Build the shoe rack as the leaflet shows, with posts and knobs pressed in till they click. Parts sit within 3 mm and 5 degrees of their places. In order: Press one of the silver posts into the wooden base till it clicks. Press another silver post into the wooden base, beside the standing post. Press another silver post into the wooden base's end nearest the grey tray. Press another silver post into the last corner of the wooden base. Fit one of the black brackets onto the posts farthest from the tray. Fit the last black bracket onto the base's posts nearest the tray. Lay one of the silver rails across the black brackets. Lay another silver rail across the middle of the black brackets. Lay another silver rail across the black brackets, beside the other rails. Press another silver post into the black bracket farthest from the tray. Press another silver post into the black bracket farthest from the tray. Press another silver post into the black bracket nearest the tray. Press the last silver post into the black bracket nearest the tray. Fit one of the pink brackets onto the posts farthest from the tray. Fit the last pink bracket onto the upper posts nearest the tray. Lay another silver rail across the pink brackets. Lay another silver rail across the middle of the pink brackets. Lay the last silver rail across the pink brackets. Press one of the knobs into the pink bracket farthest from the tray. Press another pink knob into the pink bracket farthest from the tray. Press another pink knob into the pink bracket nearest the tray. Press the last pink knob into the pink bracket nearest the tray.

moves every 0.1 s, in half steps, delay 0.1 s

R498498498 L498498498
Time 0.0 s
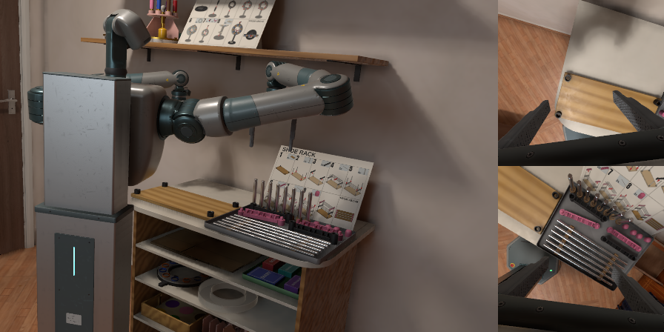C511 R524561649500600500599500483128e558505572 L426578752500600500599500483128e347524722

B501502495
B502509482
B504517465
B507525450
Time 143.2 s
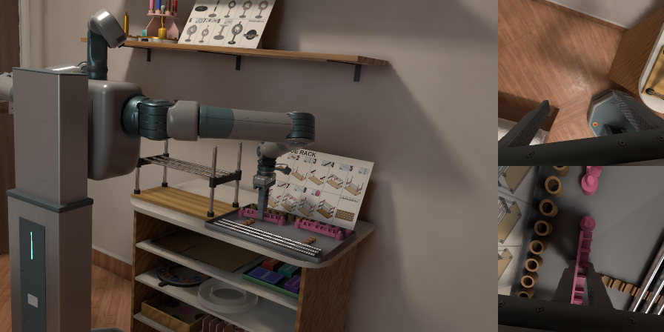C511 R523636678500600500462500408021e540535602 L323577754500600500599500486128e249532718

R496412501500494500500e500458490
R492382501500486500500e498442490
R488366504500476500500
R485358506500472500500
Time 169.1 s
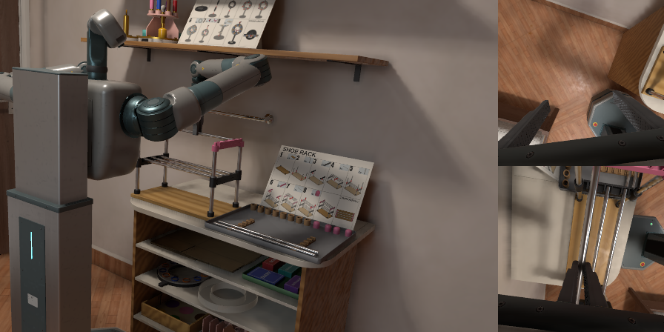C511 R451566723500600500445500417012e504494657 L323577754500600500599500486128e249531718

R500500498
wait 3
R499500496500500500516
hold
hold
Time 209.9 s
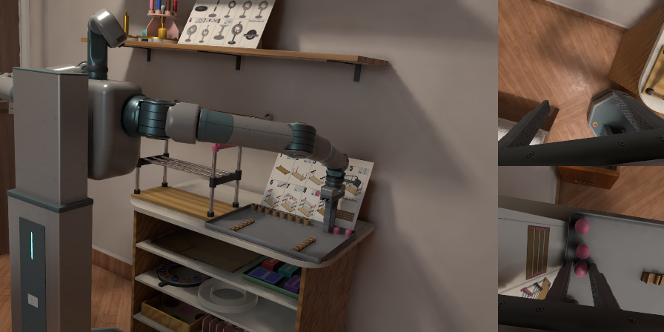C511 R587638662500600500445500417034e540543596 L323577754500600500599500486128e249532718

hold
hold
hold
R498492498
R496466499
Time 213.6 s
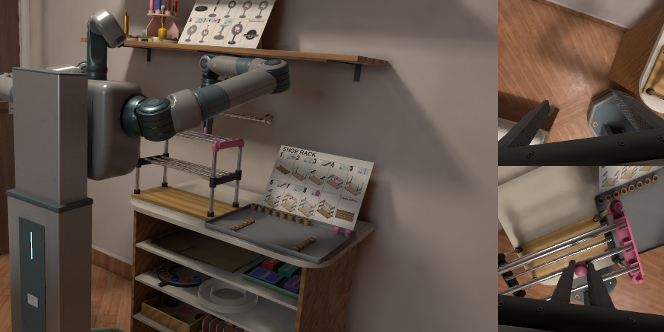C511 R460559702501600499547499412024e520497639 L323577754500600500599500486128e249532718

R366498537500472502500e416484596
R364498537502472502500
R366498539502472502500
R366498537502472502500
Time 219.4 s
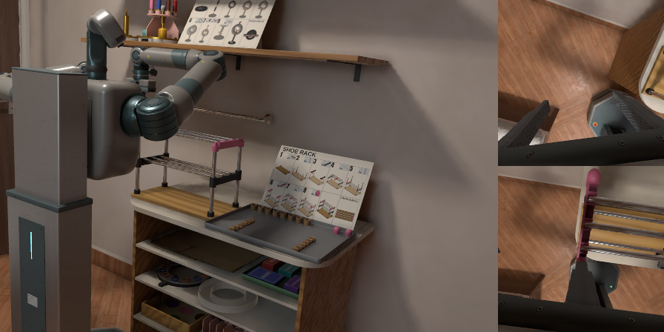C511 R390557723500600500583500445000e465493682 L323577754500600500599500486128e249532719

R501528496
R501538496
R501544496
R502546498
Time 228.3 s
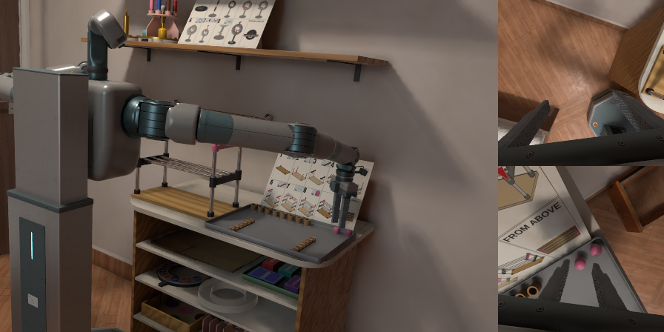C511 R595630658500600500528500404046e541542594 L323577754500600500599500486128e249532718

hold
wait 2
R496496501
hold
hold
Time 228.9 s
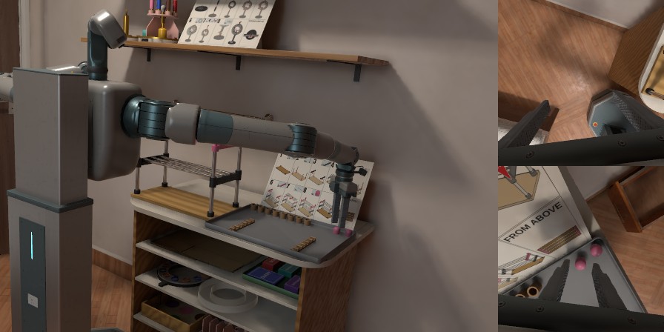C511 R595630658500600500529500404046e541542595 L323577754500600500599500486128e249532718

R498498500
hold
hold
R498514498500500500487
R498530498
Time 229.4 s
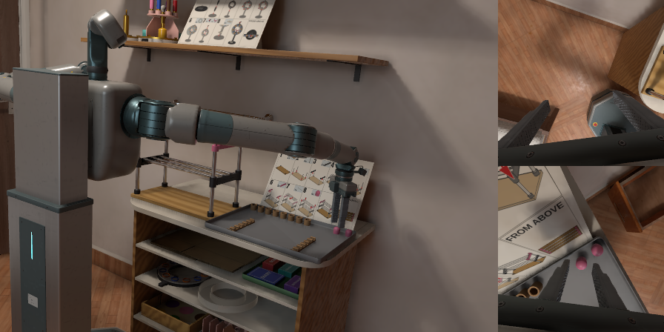C511 R594630658500600500529500404046e541542595 L323577754500600500599500486128e249532718

R500540498
R500540498
R500528498
hold
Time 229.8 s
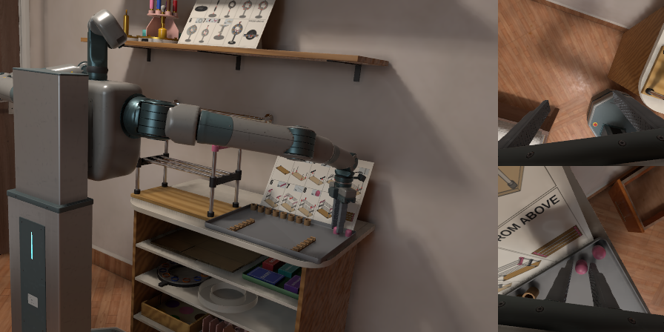C511 R594636658500600500529500404033e540545596 L323577754500600500599500486128e249532718

hold
hold
R500498498500500500467
hold
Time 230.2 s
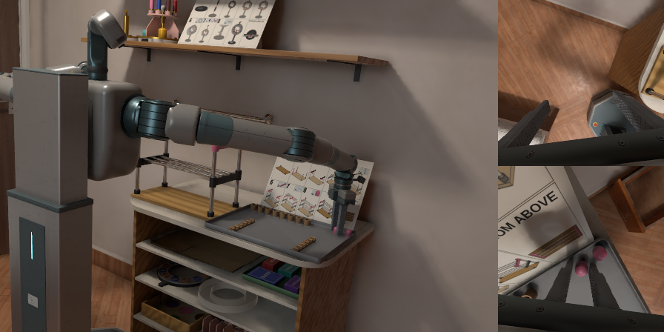C511 R594638658500600500529500404033e540546597 L323577754500600500599500486128e249532718

hold
hold
R498492498
R496464499
R488430500
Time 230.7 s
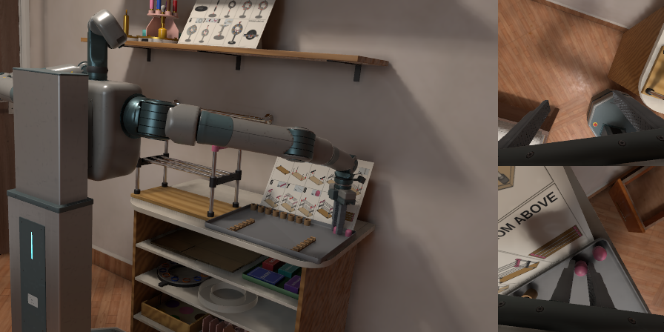C511 R594637658500600500529500404024e540546597 L323577754500600500599500486128e249532718

R460406502500494500500
R430398505500488500500
R402404505500484500500
R385412505500482502500e501458441
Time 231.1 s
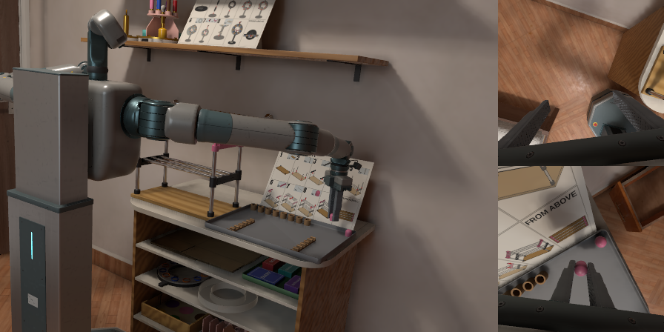C511 R588623659501600500532500405024e541540590 L323577754500600500599500486128e249532718

R378418507500480502500e497462452
R374420509500478502500
R374422507498478502500
R374420507498478502500
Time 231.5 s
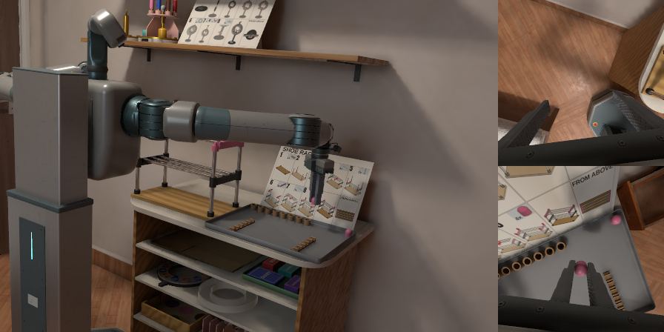C511 R568610660501600500543500410024e541533580 L323577754500600500599500486128e249532718

R374420507498478502500
R374420507500480502500
R374420507500480502500
R374420507500480502500e498470516
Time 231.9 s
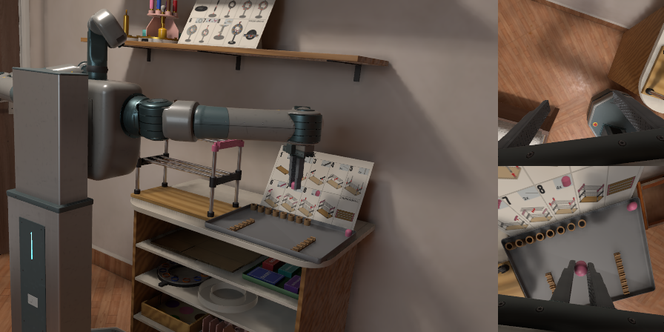C511 R548597662501600500553500415024e540530577 L323577754500600500599500486128e249532718

R374420509498478502500e500466524 Le502498502
R374422507498478502500e499464535
R372420510498478502500e500462538
R372422508499478504500e497460549
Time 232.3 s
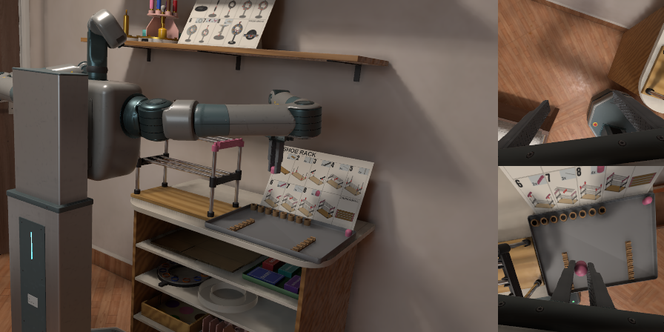C511 R527584664501600500563499422024e540525579 L323577754500600500599500486128e249532718

R374420507499478504500
R374420509498478502500
R374420509498478502500
R376422509500480502500
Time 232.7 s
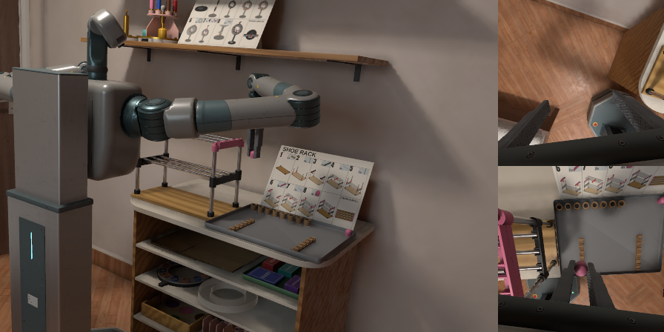C511 R509572665501600500571499429024e540518587 L323577754500600500599500486128e249531718

R386436507500482502500e484446567
R400450505500484502500
R408468504498484502500
R410482504498486502500
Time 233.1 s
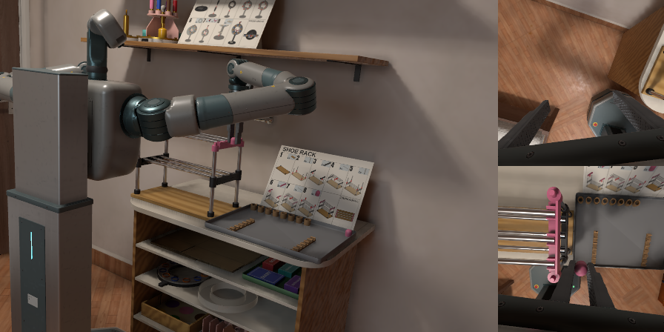C511 R489561667501600500579499438024e538509598 L323577754500600500599500486128e249532718

R415492503500488502500
R426496503500490502500
R450498502
hold
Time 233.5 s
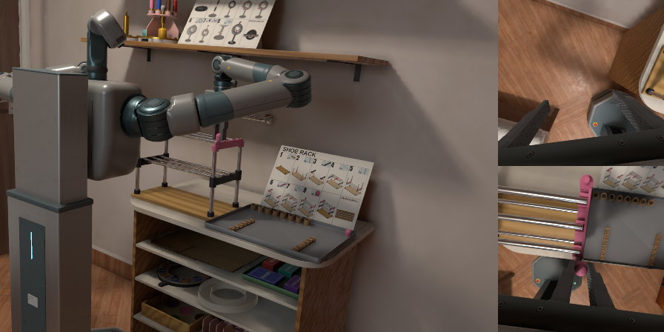C511 R475559668501600500583500444024e535504608 L323577754500600500599500486128e249532718

hold
hold
hold
hold
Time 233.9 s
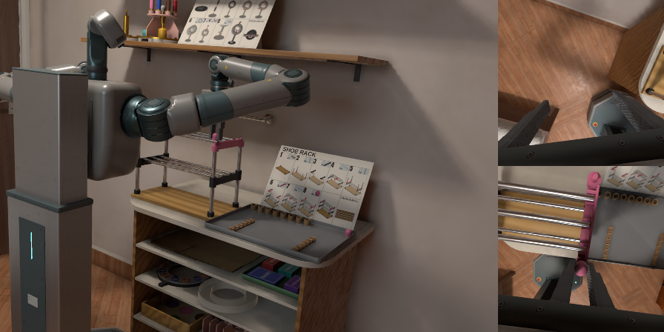C511 R473559668500600500583500444024e534504610 L323577754500600500599500486128e249532718

hold
hold
R501500496
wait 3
R501518496e502506500
R501538496500498500500e504516501
R501554496e507524503
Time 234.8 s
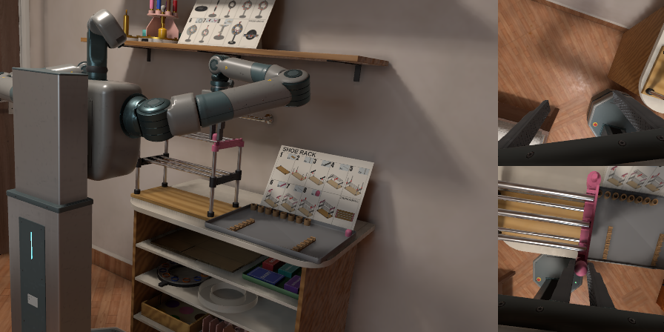C511 R473560668500600500583500444024e534504610 L323577754500600500599500486128e249532718

R502552498
R502538498
R501532496
R503516495
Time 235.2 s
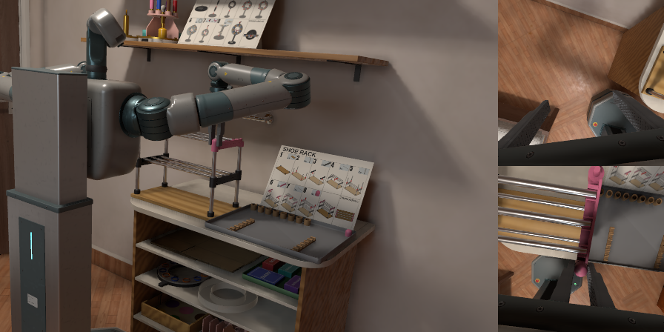C511 R473565668500600500584500445025e535506610 L323577754500600500599500486128e249531718

R504502497
R504492497
R501486496
R499484496
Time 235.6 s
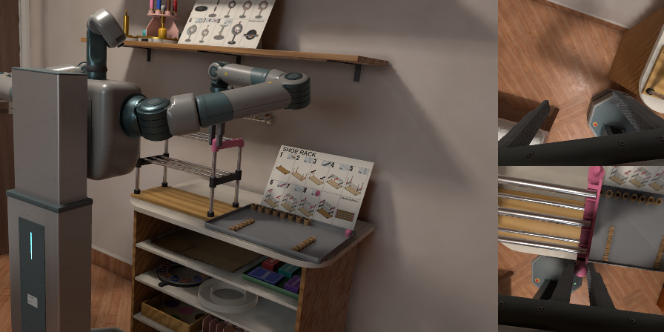C511 R473565668500600500584500445024e535507610 L323578754500600500599500486128e249531719

hold
hold
hold
hold
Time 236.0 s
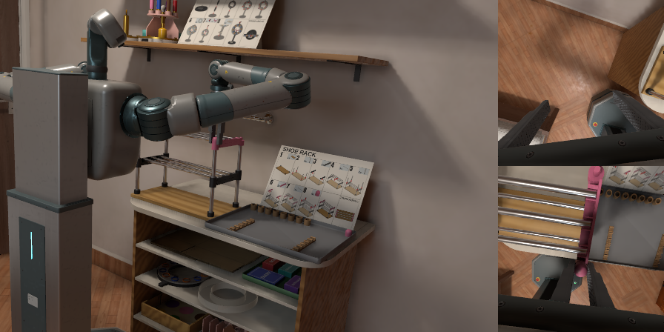C511 R473564668500600499584500445024e535506610 L323577754500600500599500486128e249531718

R502508498
R502516498502500500513
R502516498
hold
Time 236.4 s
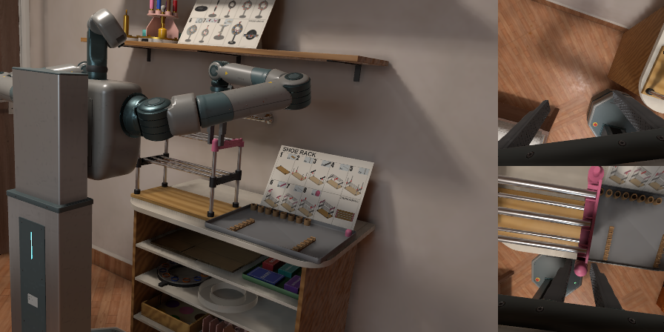C511 R473565668500600500584500445037e535506610 L323577754500600500599500486128e249531718

hold
R499496496
R503470495
R510442497500502500500e492468489
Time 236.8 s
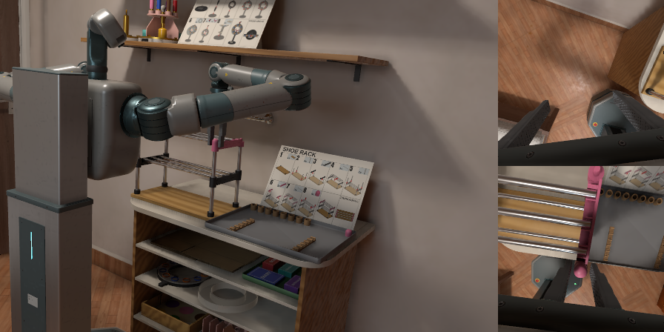C511 R474566668500600500584500445037e535507610 L323577754500600500599500486128e249531718

R530436495500508500500e496472476
R549448490500514500500
R571474487500520500500
R587498487500526500507
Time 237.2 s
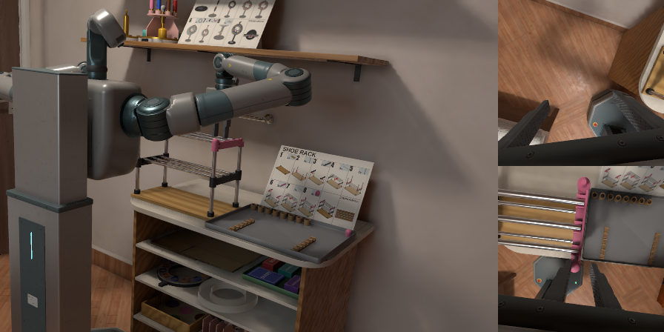C511 R479556667500600500581500441037e535503606 L323577754500600500599500486128e249531718

R605526486500534500500
R617548484500538498500e519548426
R625562483500542498500e516550423
R627570483500544498500
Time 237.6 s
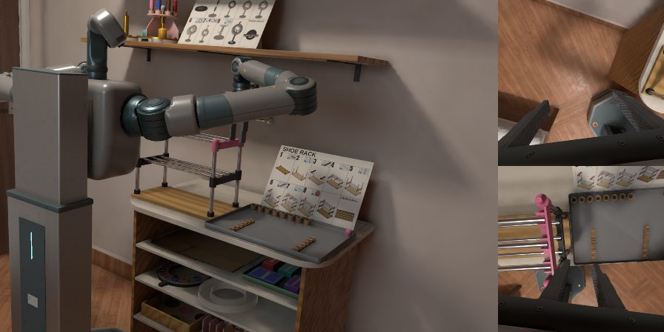C511 R496561665499600500568500427044e538509595 L323577754500600500599500486128e249531718

R627572483500546498500
R627574483500546498500
R627574483500544498500
R627574483502544498500
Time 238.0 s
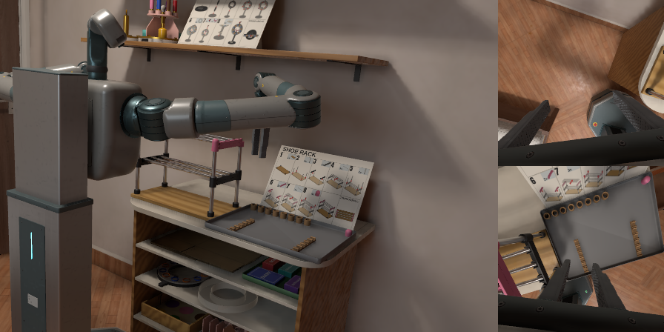C511 R517573663499600499547500412044e540518584 L323577754500600500599500486128e249531718

R627574483502544498500
R627572483502546498500e500526472
R625572483500546498500
R627572485500546498500
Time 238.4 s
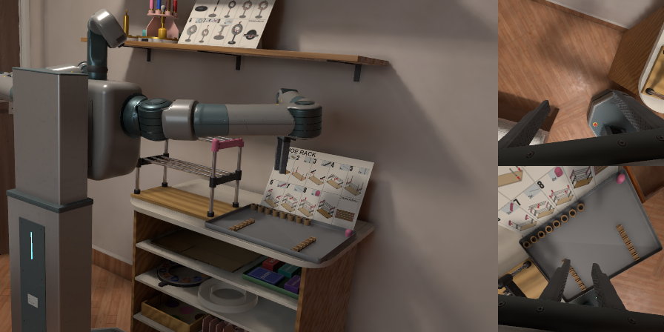C511 R538585660499600500523500403044e540524576 L323577754500600500599500486128e249531718

R625572485502544498500
R625572485502544498500
R625572485502544498500
R627574485500546498500
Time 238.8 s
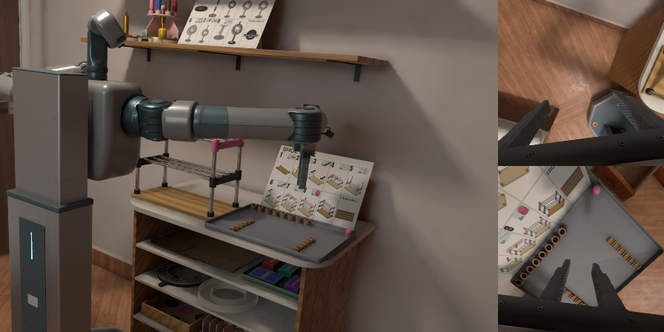C511 R558597658499600500498500400044e540528574 L323577754500600500599500486128e249532718

R625574487500546498500
R625574487499546496500
R625572487501544496500e507524556
R625572487501544496500e502524568
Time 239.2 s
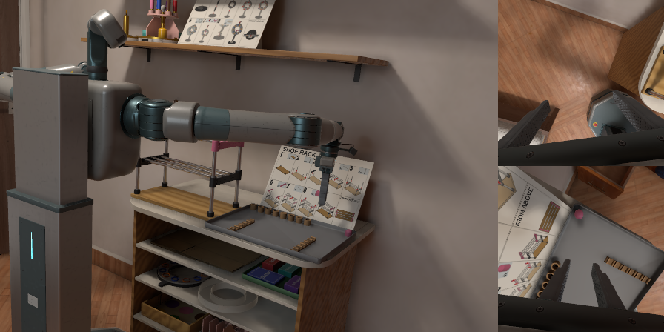C511 R579610655499600499472499404044e541533579 L323577754500600500599500486128e249532718

R623572487501544496500
R614572489501542496500
R586570493502530498500
R554564498502518498500
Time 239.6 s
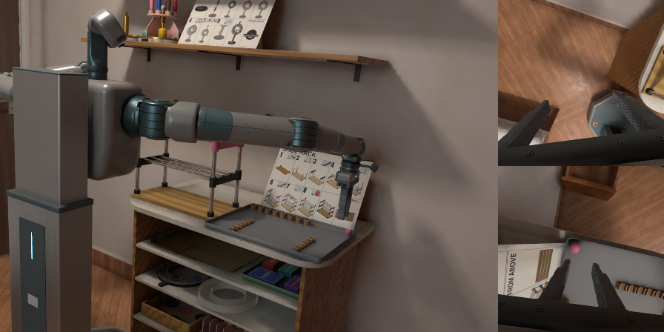C511 R599622652499600500450499414044e541537591 L323577754500600500599500486128e249531718

R526544500
hold
hold
R498498500500500498500
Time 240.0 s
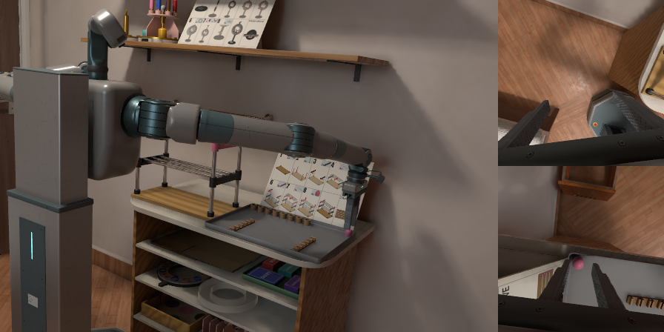C511 R604629652499600500445500416044e540543599 L323577754500600500599500486128e249531718

hold
hold
R496504499
R495510495
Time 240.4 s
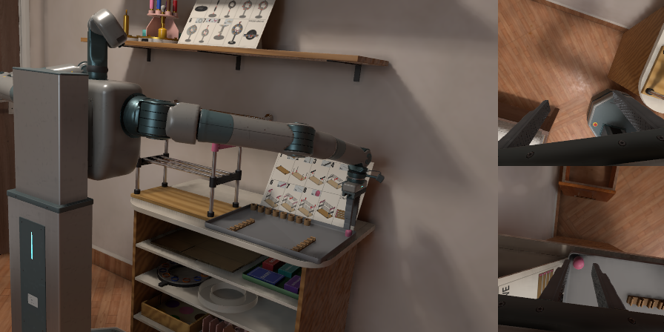C511 R604629652500600500445500416044e540543599 L323577754500600500599500486128e249531718

R495516495
R497516496
R498512498
R497506496
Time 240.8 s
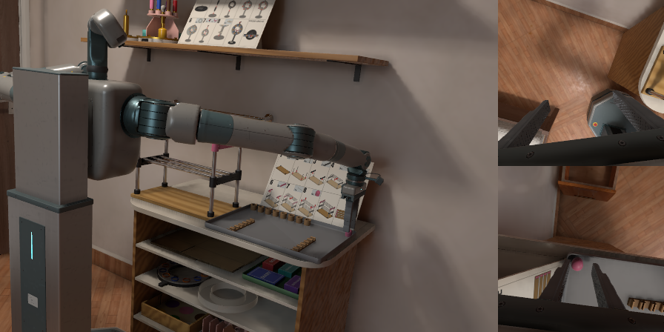C511 R604632652500600500445500416044e540544599 L323577754500600500599500486128e249531718

R490500487
R484496478
R487496480
R492496487
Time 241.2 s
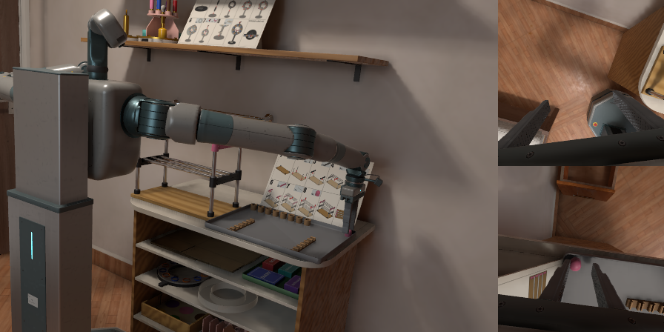C511 R603633650500600500445500416044e540544596 L323577754500600500599500486128e249531718

R498490500
R503482508500500500503
R506478513
R508482513
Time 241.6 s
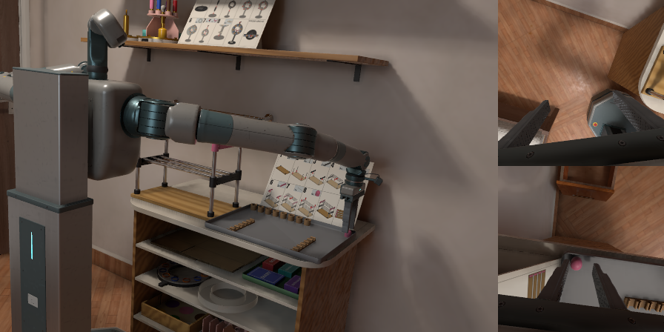C511 R603631650500600500445500416047e541543595 L323577754500600500599500486128e249531718

hold
R503494506
hold
hold
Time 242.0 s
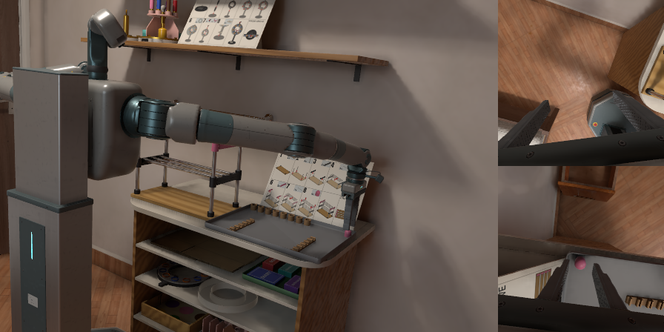C511 R604630651500600500445500416047e540543598 L323577754500600500599500486128e249531718

hold
R498498498
hold
R498508498500500500485
R500524498
R500538500
R500544500
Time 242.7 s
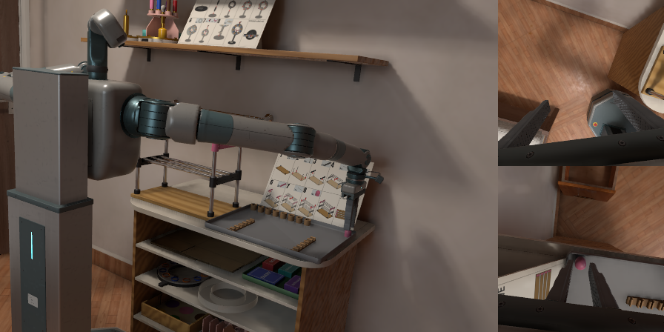C511 R604631652500600500445500416032e540544598 L323577754500600500599500486128e249531718

R498536500
R500522498
hold
hold
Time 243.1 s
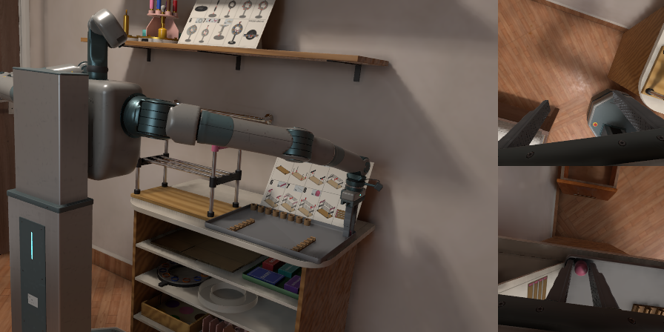C511 R604637652500600500445500416032e540547601 L323577754500600500599500486128e249531718

hold
R498498498500500500468
hold
hold
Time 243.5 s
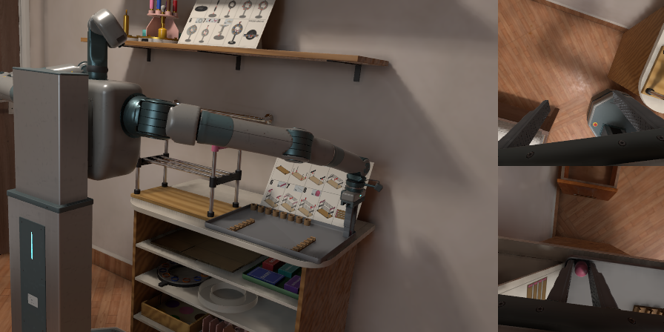C511 R604638652500600500445500416024e539548601 L323577754500600500599500486128e249531718

hold
R498492498
R496464501
R488432504500502500500
R466406513500512500500
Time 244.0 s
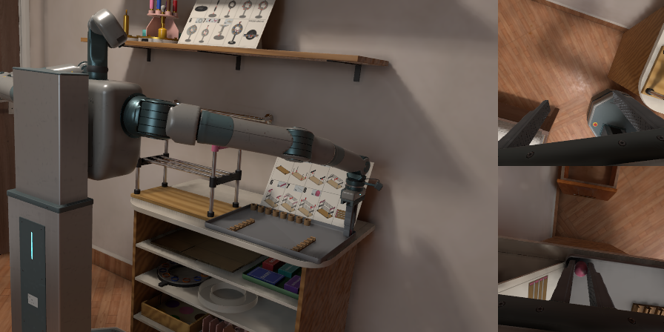C511 R604635652500600500445500416024e540547600 L323577754500600500599500486128e249531718

R437398526500526500500
R413404538500536500500
R398412546500544502500e504450461
R390418549500546502500e500456476
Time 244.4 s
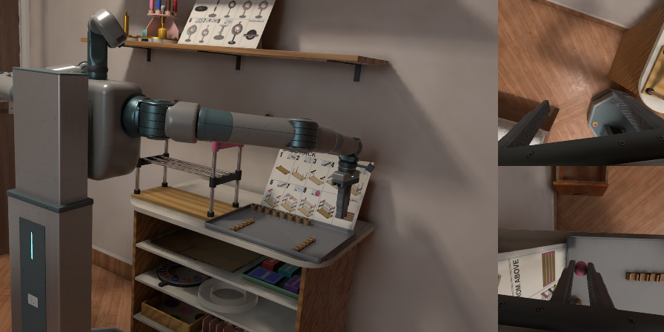C511 R594620657501600500434500425024e541538592 L323577754500600500599500486128e249531718

R388420550500548502500e500460486
R386422550500548502500e499464496
R387422552500548502500
R387422552500548502500
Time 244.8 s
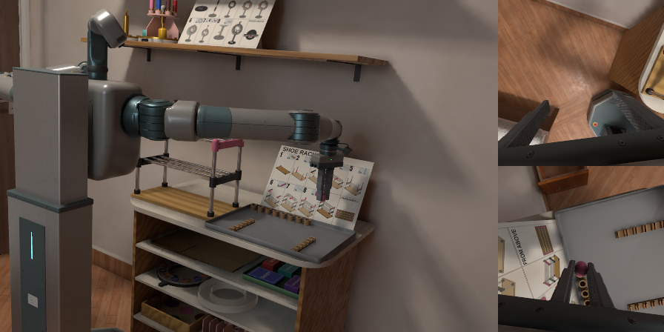C511 R576607665501600500416501446024e541531588 L323577754500600500599500486128e249531718

R389422551500548502500
R389422551500548502500
R389422551500546502500
R388422550500546502500
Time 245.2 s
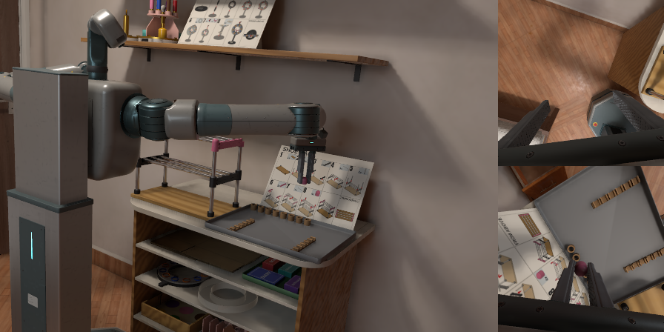C511 R558594674500600500404500470024e541526590 L323577754500600500599500486128e249531718

R388422550500548502500e491456550
R388420550500548502500
R388422550500548500500
R388422550500548500500
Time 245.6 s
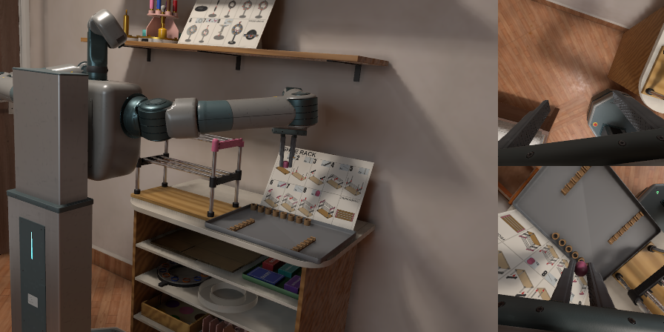C511 R540581683500600500400500497024e540519596 L323577754500600500599500486128e249532718

R388422550500548500500
R390422549500548502500
R392424549500546502500
R400432546500542502500e470448571
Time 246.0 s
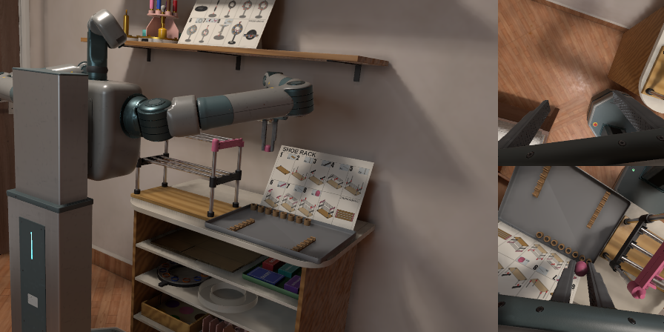C511 R522569692500600500403500524024e537512606 L323577754500600500599500486128e249532718

R409444540500538500500
R418462535500534500500
R424478532500530502500
R432490531500526502500
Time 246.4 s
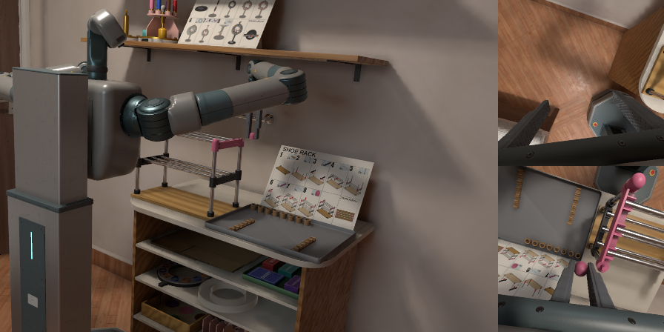C511 R506560699500600500410500545024e532504617 L323577754500600500599500486128e249531718

R439496527500522502500
R458498517500514500500
hold
hold
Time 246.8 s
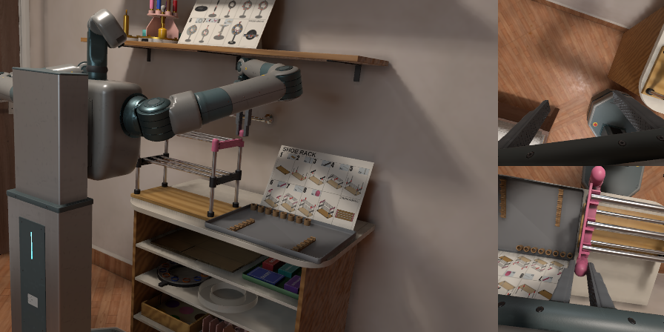C511 R497559703500600500416500555024e529501624 L323577754500600500599500486128e249531718

hold
hold
hold
R500520498
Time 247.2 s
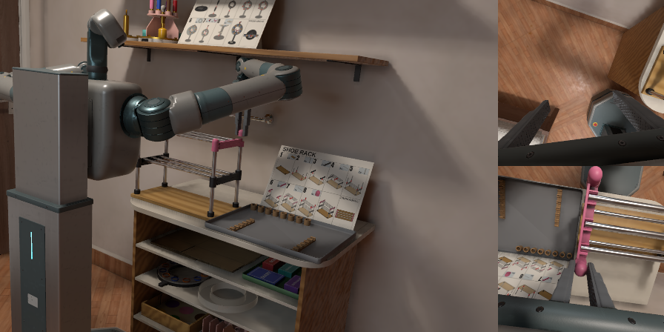C511 R497559703500600500416500555024e529501625 L323577754500600500599500486128e249531718

R499540496
R501554494
R501552496
R501536496
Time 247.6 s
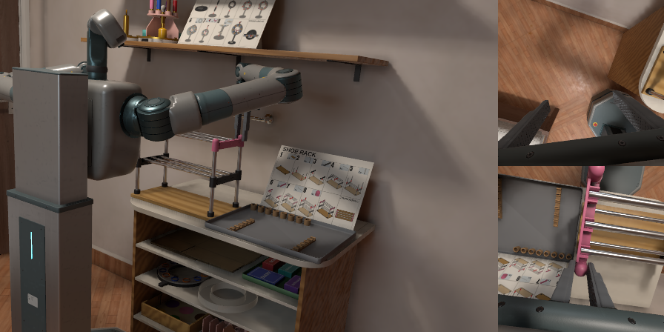C511 R497565703500600500416500555024e530504625 L323577754500600500599500486128e249531718

R501532496
R503516495
R503502495
R503492495e496490501
